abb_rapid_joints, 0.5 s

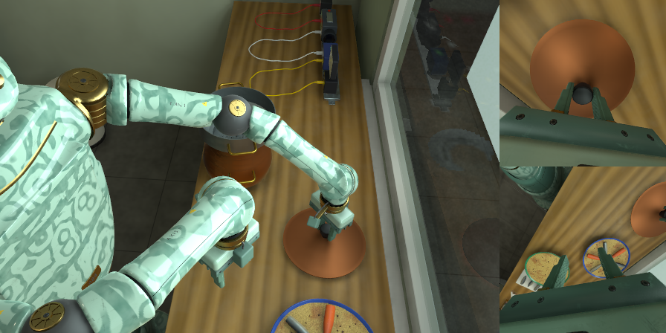R joints 107 -5 -100 75 -106 99 -113, 441 86 299, 1 0 -100, 34 94 0, 55. L joints 79 34 -108 39 124 -75 83, 570 401 59, 0 0 -100, -85 53 0, 33. Torso joints 395. Base. Camera 633 -279 1068, -25 61 -75, 92 38 0
T_ROB_R: MoveAbsJ [107.1,-4.7,-100.2,75.2,-105.9,99.3,-112.7], vmax, fine, tool0;
T_ROB_R: g_MoveTo 55.4;
T_ROB_L: MoveAbsJ [78.9,33.9,-108.1,39.1,124.3,-74.6,83.0], vmax, fine, tool0;
T_ROB_L: g_MoveTo 33.3;
Set_torso [394.7];
Set_base [0.0,0.0,0.0];

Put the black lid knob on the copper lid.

T_ROB_R: MoveAbsJ [107.1,-4.8,-100.3,75.0,-105.9,99.3,-112.8], vmax, fine, tool0;
T_ROB_L: MoveAbsJ [76.1,33.8,-101.0,37.8,119.6,-77.0,21.6], vmax, fine, tool0;
T_ROB_L: g_MoveTo 24.6;
Set_base [0.1,0.0,0.0];
